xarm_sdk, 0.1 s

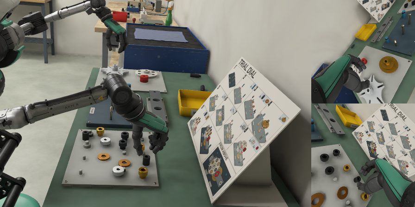R 654 -335 50, -1 1 -100, 89 45 0, 27, tips 15 26 125, 24 68 125, 6 68 125, -10 40 66, -22 39 60. L 543 385 138, 0 0 -100, -89 45 0, 35, tips 15 -21 124, 23 -72 125, 6 -72 125, -10 -40 66, -21 -39 60. Base. Camera 576 -1062 505, 11 91 -40, 99 -8 9
right.set_servo_cartesian([653.9, -334.8, 50.0, -179.9, -1.0, 116.6])
right.set_gripper_position(238)
right.move_thumb(14.8, 25.9, 124.7)
right.move_index(24.0, 67.9, 125.4)
right.move_middle(5.9, 67.7, 125.0)
right.move_ring(-10.0, 40.5, 65.8)
right.move_little(-21.6, 39.1, 59.7)
left.set_servo_cartesian([542.9, 384.7, 138.2, 179.9, 0.0, -116.6])
left.set_gripper_position(314)
left.move_thumb(15.1, -21.5, 123.9)
left.move_index(23.4, -71.9, 125.1)
left.move_middle(6.1, -72.0, 124.9)
left.move_ring(-10.0, -40.1, 65.7)
left.move_little(-21.5, -38.7, 59.7)
base.move(0.0, 0.0, 0.0)

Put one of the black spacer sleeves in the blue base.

right.set_servo_cartesian([654.8, -334.0, 45.5, -179.9, -0.9, 116.5])
right.set_gripper_position(237)
right.move_thumb(14.5, 25.5, 124.7)
right.move_index(24.0, 68.0, 125.4)
right.move_middle(5.9, 67.7, 125.5)
right.move_ring(-10.1, 40.4, 65.7)
right.move_little(-21.4, 39.2, 59.7)
left.set_servo_cartesian([543.0, 384.6, 138.1, 179.9, 0.0, -116.6])
left.set_gripper_position(316)
left.move_thumb(15.3, -21.3, 124.0)
left.move_index(23.6, -72.1, 124.8)
left.move_middle(6.0, -72.1, 124.8)
left.move_ring(-10.1, -40.4, 66.4)
left.move_little(-21.3, -38.6, 59.7)
base.move(0.1, 0.2, 0.0)
